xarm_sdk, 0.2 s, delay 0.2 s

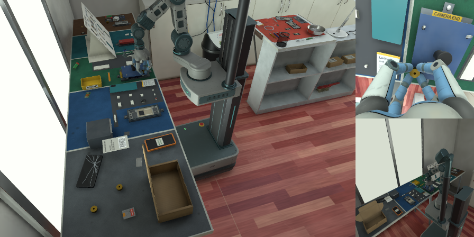R 378 -170 53, 0 0 -100, -61 -79 0, 18, tips 0 -19 157, 19 0 157, 0 19 157, -18 0 157. Base. Camera 588 1128 933, -23 -66 -71, -95 33 0
arm.set_servo_cartesian([377.5, -170.0, 52.5, 179.9, 0.1, -37.9])
arm.set_gripper_position(98)
arm.move_thumb(0.0, -19.0, 157.1)
arm.move_index(19.2, 0.0, 157.0)
arm.move_middle(0.0, 18.5, 156.8)
arm.move_ring(-18.4, 0.0, 156.9)
base.move(0.0, 0.0, 0.0)

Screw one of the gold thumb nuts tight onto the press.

arm.set_servo_cartesian([377.9, -168.9, 52.4, 179.9, 0.1, -80.7])
arm.set_gripper_position(21)
arm.move_thumb(0.0, 2.9, 144.5)
arm.move_index(-12.5, 0.0, 136.5)
arm.move_middle(0.0, -11.7, 137.2)
arm.move_ring(10.6, 0.0, 138.1)
base.move(0.1, 0.0, 0.0)
